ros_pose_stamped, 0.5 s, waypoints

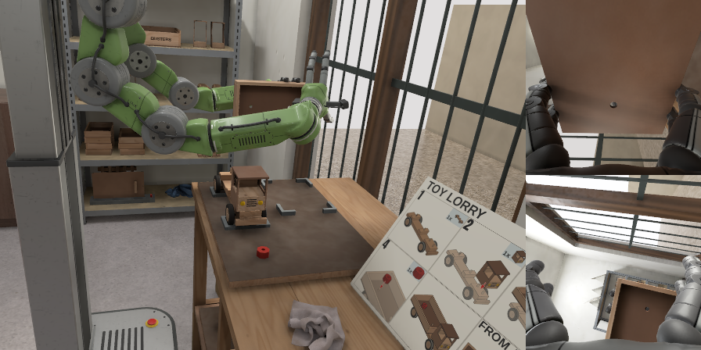R 621 -83 1191, 55 81 21, 24 9 -97, 126, tips 18 -95 132, 18 96 133, -18 96 133, -18 -95 133. L 560 8 1110, -1 -100 0, 0 0 -100, 126, tips 18 83 140, 18 -82 140, -18 -82 140, -18 84 140. Base. Camera 136 -1144 1364, 28 89 -36, 96 -27 8
right_pose: {position: {x: 0.6209, y: -0.0833, z: 1.1913}, orientation: {x: -0.611, y: 0.141, z: -0.285, w: 0.725}}
right_gripper: {position: 0.1261}
right_thumb: {thumb_x: 0.0180, thumb_y: -0.0953, thumb_z: 0.1321}
right_index: {index_x: 0.0184, index_y: 0.0957, index_z: 0.1333}
right_middle: {middle_x: -0.0184, middle_y: 0.0957, middle_z: 0.1333}
right_ring: {ring_x: -0.0184, ring_y: -0.0953, ring_z: 0.1329}
left_pose: {position: {x: 0.5597, y: 0.0079, z: 1.1102}, orientation: {x: -0.003, y: -0.706, z: 0.708, w: 0.004}}
left_gripper: {position: 0.1261}
left_thumb: {thumb_x: 0.0183, thumb_y: 0.0833, thumb_z: 0.1400}
left_index: {index_x: 0.0184, index_y: -0.0824, index_z: 0.1402}
left_middle: {middle_x: -0.0184, middle_y: -0.0823, middle_z: 0.1402}
left_ring: {ring_x: -0.0184, ring_y: 0.0836, ring_z: 0.1397}
base: {forward: 0.0000, left: 0.0000, turn_left: 0.000}

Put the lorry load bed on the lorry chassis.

right_pose: {position: {x: 0.5213, y: -0.0575, z: 1.1237}, orientation: {x: -0.692, y: 0.030, z: -0.044, w: 0.720}}
right_thumb: {thumb_x: 0.0180, thumb_y: -0.0957, thumb_z: 0.1316}
right_index: {index_x: 0.0184, index_y: 0.0947, index_z: 0.1338}
right_ring: {ring_x: -0.0184, ring_y: -0.0941, ring_z: 0.1339}
left_pose: {position: {x: 0.5595, y: 0.0078, z: 1.1106}, orientation: {x: -0.002, y: -0.706, z: 0.708, w: 0.006}}
left_thumb: {thumb_x: 0.0183, thumb_y: 0.0411, thumb_z: 0.1495}
left_index: {index_x: 0.0184, index_y: -0.0262, index_z: 0.1483}
left_middle: {middle_x: -0.0184, middle_y: -0.0219, middle_z: 0.1475}
left_ring: {ring_x: -0.0184, ring_y: 0.0217, ring_z: 0.1475}
base: {forward: 0.0000, left: 0.0001, turn_left: 0.000}
